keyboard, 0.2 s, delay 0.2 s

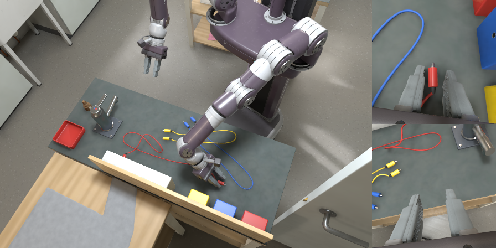R -243 977 741, -29 76 -58, -89 1 45, 34. L 28 1134 304, 53 77 -35, -54 -1 -84, 28. Base. Camera 1163, -8 89 44, 100 9 0

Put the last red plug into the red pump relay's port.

L> d1 f5 s1
